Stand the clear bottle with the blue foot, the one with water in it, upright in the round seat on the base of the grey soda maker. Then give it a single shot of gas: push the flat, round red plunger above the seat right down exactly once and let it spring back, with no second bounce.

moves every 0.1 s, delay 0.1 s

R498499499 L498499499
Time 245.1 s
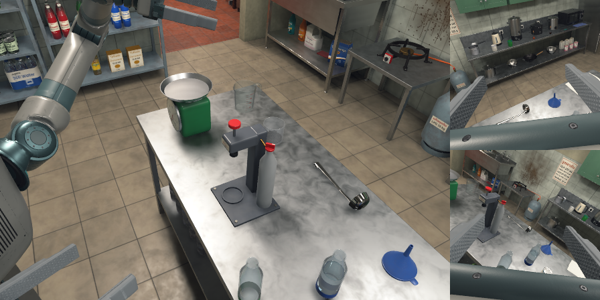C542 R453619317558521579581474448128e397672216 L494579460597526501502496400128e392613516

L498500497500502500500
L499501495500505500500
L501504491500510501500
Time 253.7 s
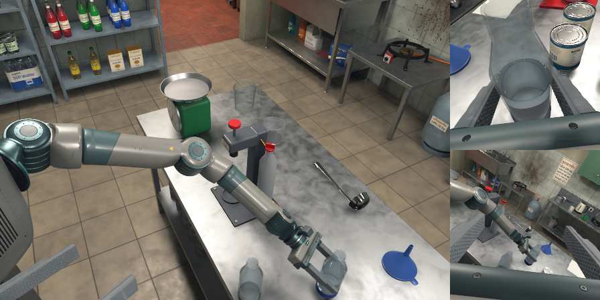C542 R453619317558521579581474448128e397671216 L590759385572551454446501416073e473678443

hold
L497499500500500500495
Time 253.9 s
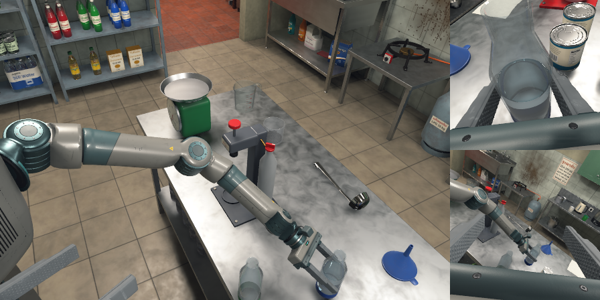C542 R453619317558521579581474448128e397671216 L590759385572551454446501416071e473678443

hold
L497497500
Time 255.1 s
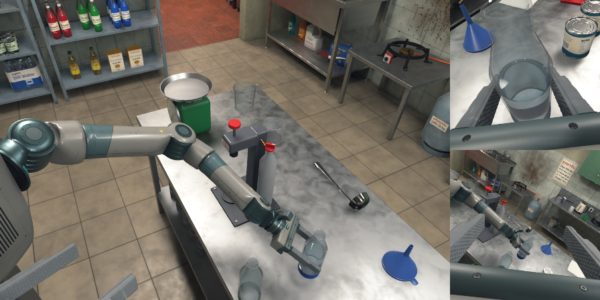C542 R453619317558522579581474448128e397671216 L571753406580552472467501406071e453687474

L436495544499481499500e454516540
L434495541499481499500
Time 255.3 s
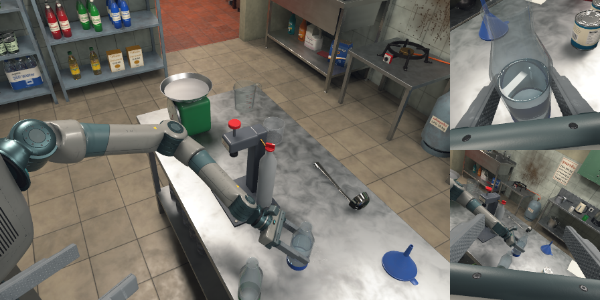C542 R453619317558521579581474448128e397671216 L564753412583552478474501403071e445690482

L433496540500482499500
L432498539500482499500
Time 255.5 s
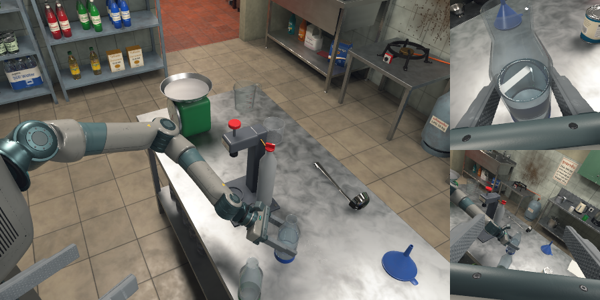C542 R453619317558521579581474448128e397671216 L553752418585551487485500401071e439691488

L433499541500481500500
L433499543500481500500
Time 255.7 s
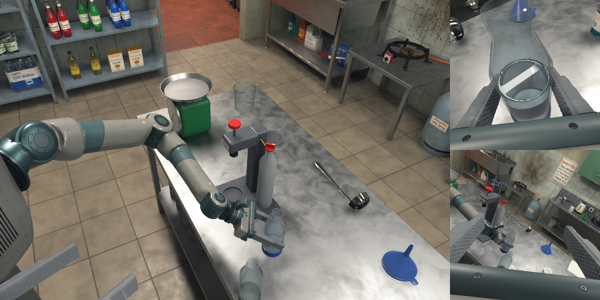C542 R453619317558521579581474448128e397672216 L540752427586551498497500400071e433690492

L436499545500481500500
L442500545500483500500
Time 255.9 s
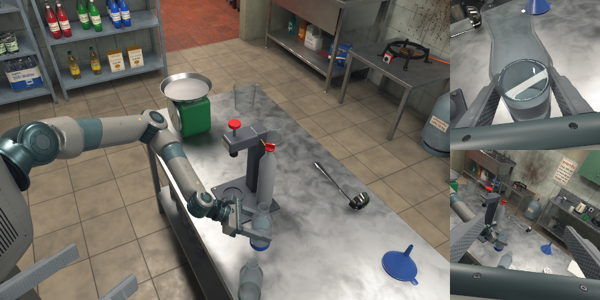C542 R453619317558521579581474448128e397672216 L533752432586551504505500400071e429688497

L451500542500485500500
L463501535500488500500
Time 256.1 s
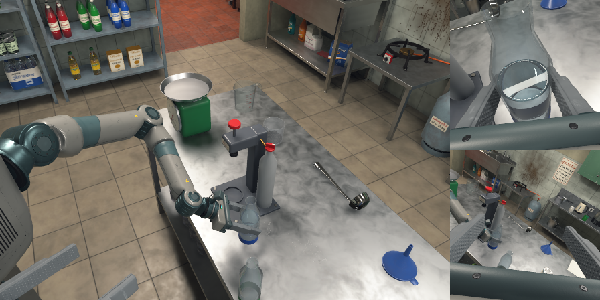C542 R453619317558521579581474448128e397672216 L524752439585551512514500401071e425686500

L474500526500491501500
L485501515
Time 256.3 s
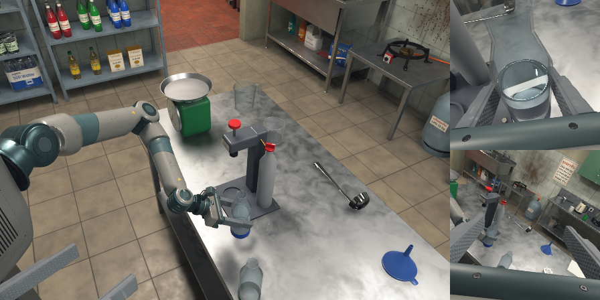C542 R453619318558522579581474448128e397672216 L518752445584550518520500402071e423684502

hold
L496499502500499500500
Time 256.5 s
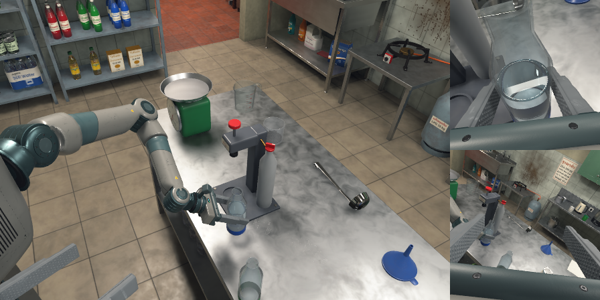C542 R453619317558522579581474448128e397672216 L516752448584551520523500403071e423683503

hold
hold
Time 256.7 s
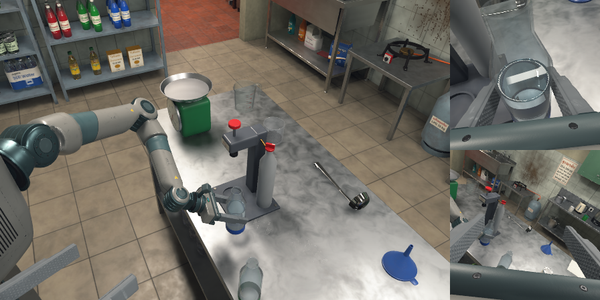C542 R453619317558522579581474448128e397672216 L516752448583551520524500403071e422683503

hold
hold
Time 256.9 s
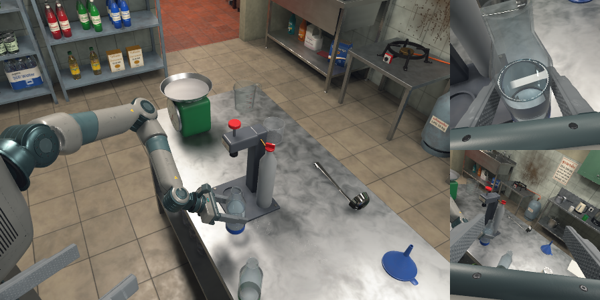C542 R453619317558522579581474448128e397672216 L516752448583551520524500403071e422683503

hold
L499498499
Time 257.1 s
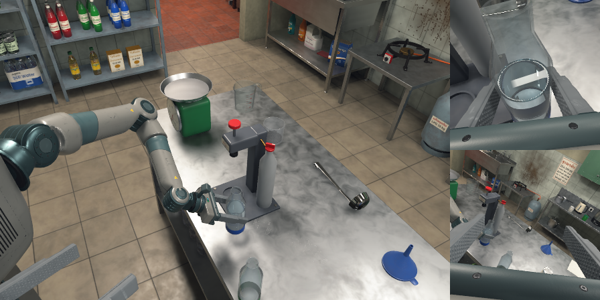C542 R453619317558522579581474448128e397672216 L516752448583551520524500403071e422683503

hold
hold
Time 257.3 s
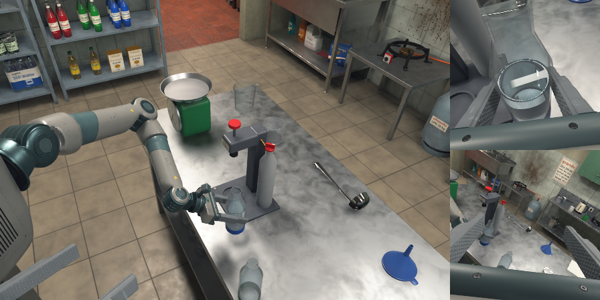C542 R453619317558522579581474448128e397672216 L516752448583551520524500403071e422684503

L495497505500498500500
L490497513500496500500
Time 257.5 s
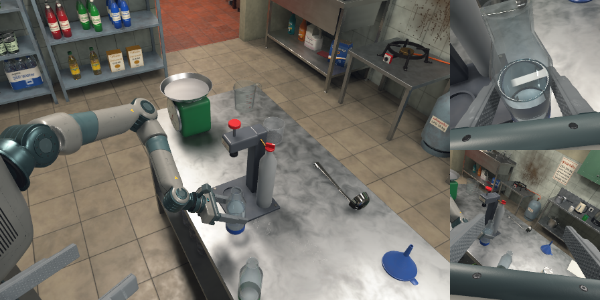C542 R453619317558522579581474448128e397672216 L516752448583551520524500403071e422683503

L484497527500492500500
L480497539500489500500
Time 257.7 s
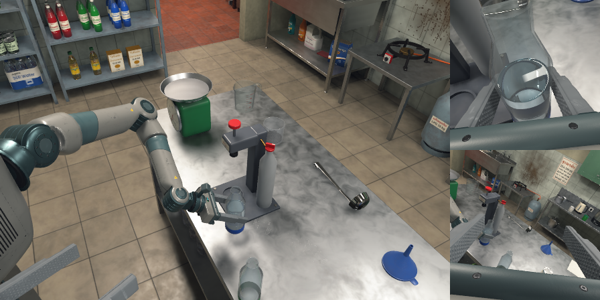C542 R453619317558522579581474448128e397672216 L514752451583551523527500404071e421682504

L482496552501486500500
L485496560501485500500
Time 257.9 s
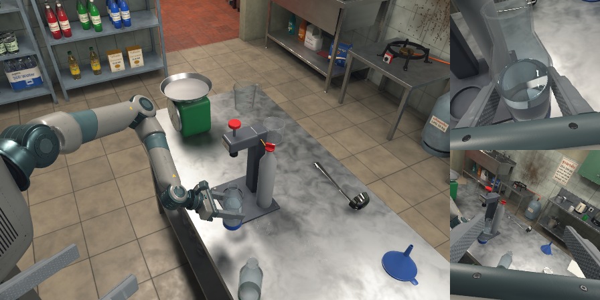C542 R453619317558522579581474448128e397672216 L512752457581552527532500405071e420679506

L492496563501484500500
L498497561500485500500
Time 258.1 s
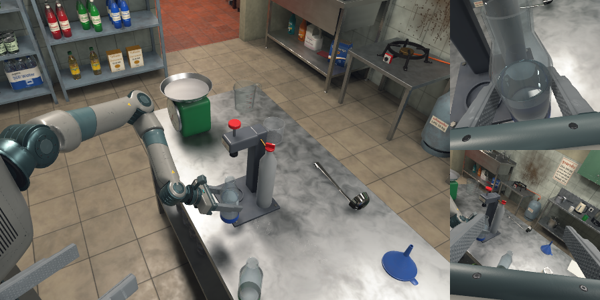C542 R453619318558522579581474448128e397672216 L510752469578551536542500409071e419675508

L503497554500487500500
L505497548500489500500
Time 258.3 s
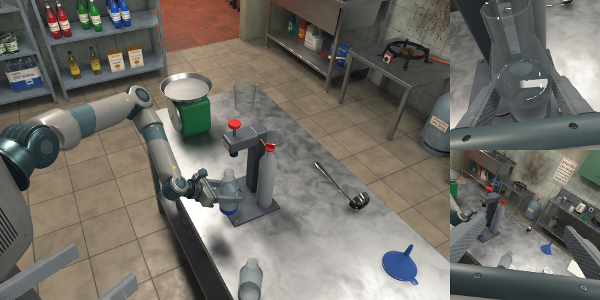C542 R453619318558522579581474448128e397672216 L510752478575552542549500413071e418672509

L506497539501492500500
L506496532
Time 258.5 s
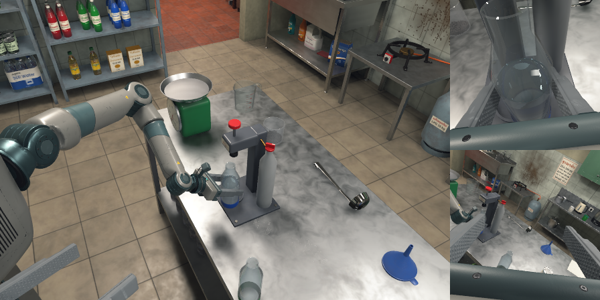C542 R453619317558522579581474448128e397672216 L511752484573552545552500415071e418670510

L506496524
L505497518500499500500
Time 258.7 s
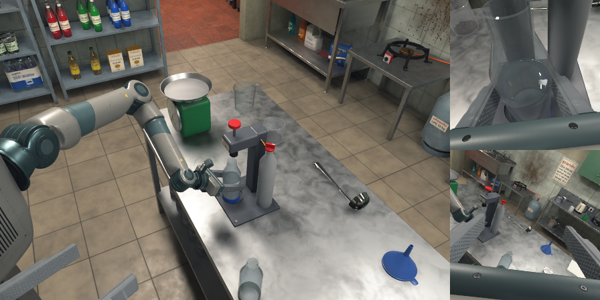C542 R453619317558522579581474448128e397672216 L513752490572551547554501416071e418668510

L502499511
L501501505
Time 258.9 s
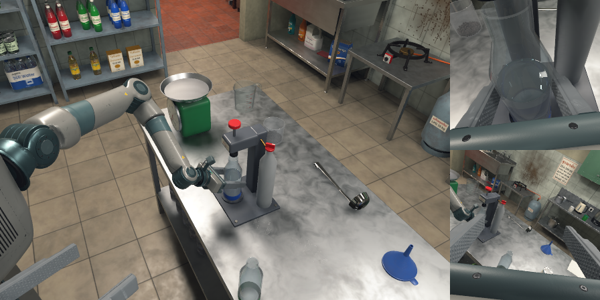C542 R453619317558522579581474448128e397672216 L514752492571552547555501416071e418668510

L499503501
L499506499
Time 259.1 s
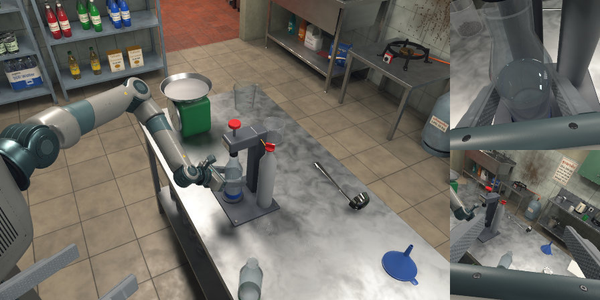C542 R453619317558522579581474448128e397672216 L514753493571552547555501416071e418668510

L498507499
L498508499
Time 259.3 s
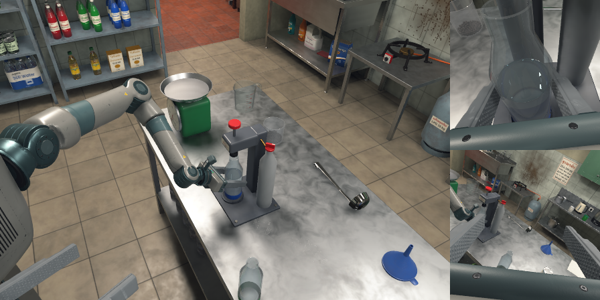C542 R453619317558522579581474448128e397672216 L514754493571551547555501416071e418669510

hold
hold
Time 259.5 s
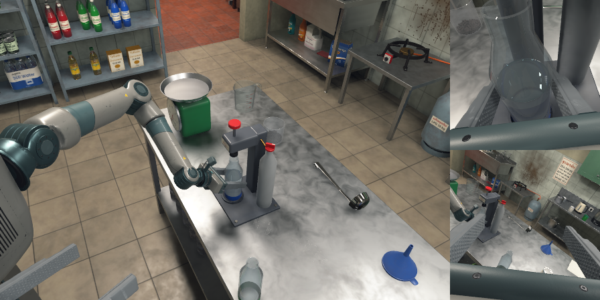C542 R453619317558522579581474448128e397672216 L514756493571551547555501416071e418670510

hold
L499500500500500500533
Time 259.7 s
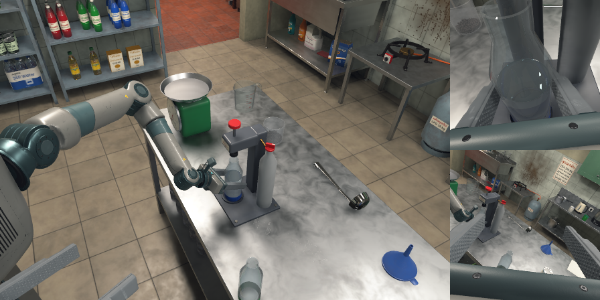C542 R453619317558522579581474448128e397672216 L514756493572551547555501416071e418670510

hold
hold
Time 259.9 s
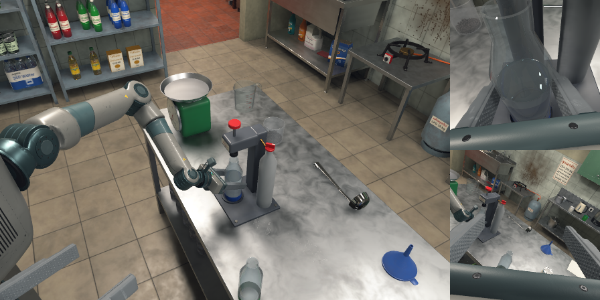C542 R453619317558522579581474448128e397672216 L514756493572551547555501416089e418671510

hold
L497498499
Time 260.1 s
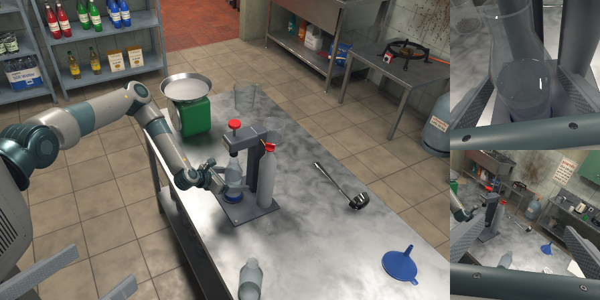C542 R453619317558522579581474448128e397672216 L514756493572551547555501416104e418671510

L492493495
L484487490
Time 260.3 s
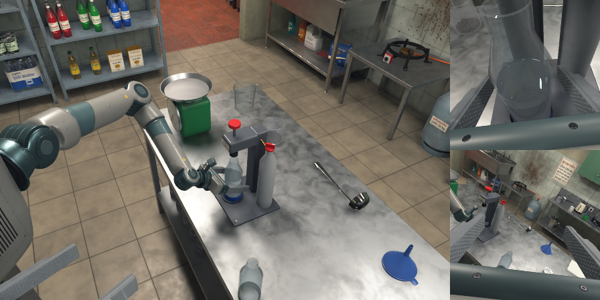C542 R453619317558522579581474448128e397672216 L514756493572551547555501416104e418670510

L472479481
L462471475
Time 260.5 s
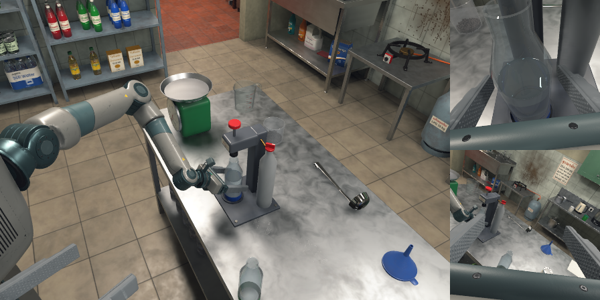C542 R453619317558522579581474448128e397672216 L511754491572551547555501416104e417668511

L455462471500499501500
L454454472499498502500
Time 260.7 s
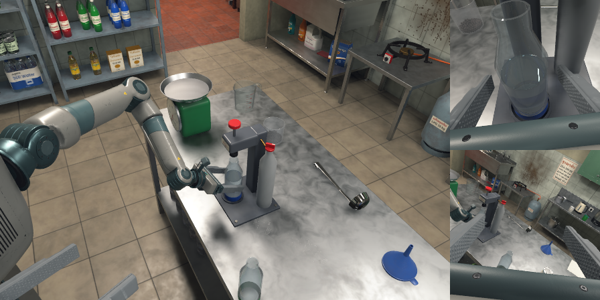C542 R453619317558522579581474448128e397672216 L505750487572551547555501416104e416664512

L457446476498497504500
L462440481498497506472
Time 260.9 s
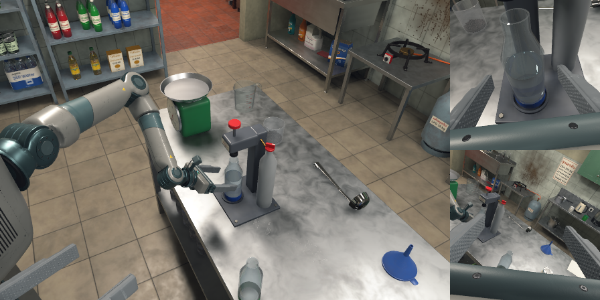C542 R453619317558521579581474448128e397672216 L497741482570553548556501417104e416659513

L470434487497497508500
L478430491497497510460
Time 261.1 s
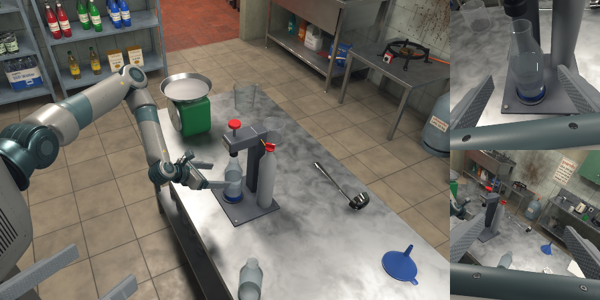C542 R453619317558521579581474448128e397672216 L491731479567557548557502418076e415650514

L487428496496497512461
L495427500494498513460
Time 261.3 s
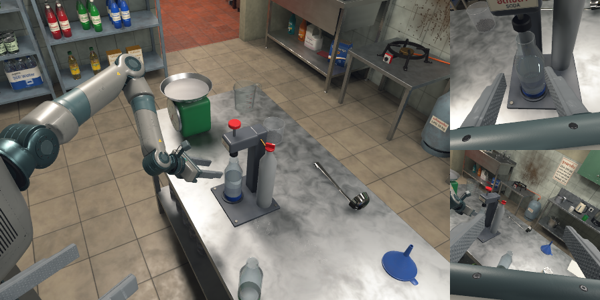C542 R453619317558521579581474448128e397672216 L489720479563561548558504419037e414640515

L500427502492499512471e474436501
L504427504491500510478
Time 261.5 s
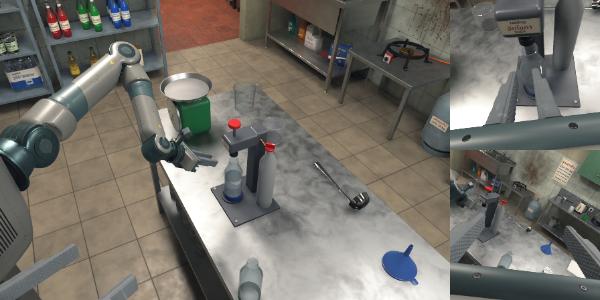C542 R453619317558521579581474448128e397672216 L489711479559566547559505419008e410629515

L506427505491500509500
L509428507492501508500
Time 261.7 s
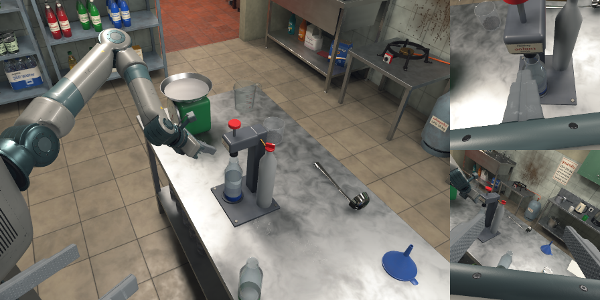C542 R453619317558521579581474448128e397672216 L490700480555571544559504419000e405619515

L517431509492502507500
L526436513493503507500
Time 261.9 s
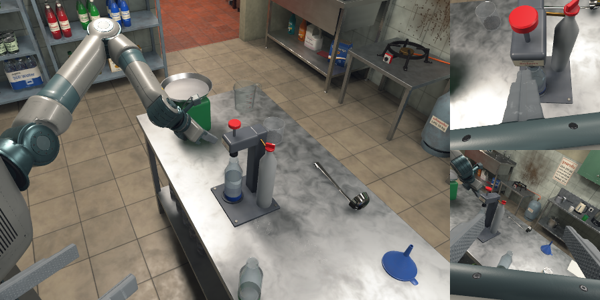C542 R453619317558521579581474448128e397672216 L492686482551577539558504419000e401613514

L536448517492503507500
L542463520492503506500e515511500
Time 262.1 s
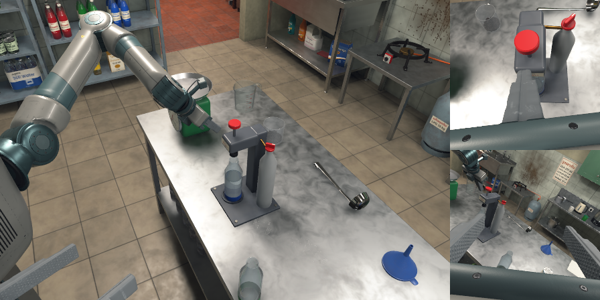C542 R453619317558521579581474448128e397672216 L496679483549579537557503418000e400610513

L538484520
L529499517
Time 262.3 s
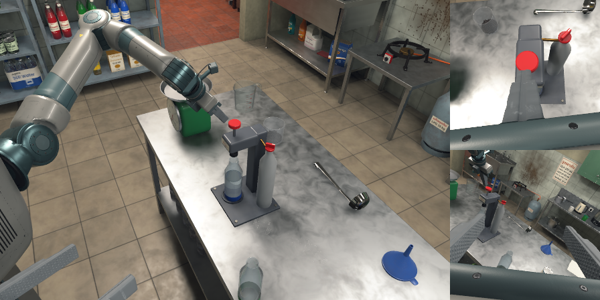C542 R453619317558521579581474448128e397672216 L503673486546583532556501417000e403613514

L516505511499500500500
L507503505
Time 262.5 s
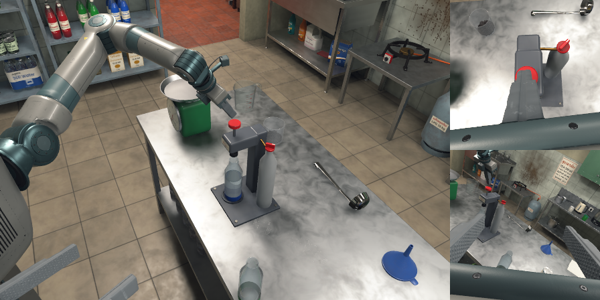C542 R453619318558522579581474448128e397672216 L508674489545584531555501417000e405615514

L501500501500500499500
hold
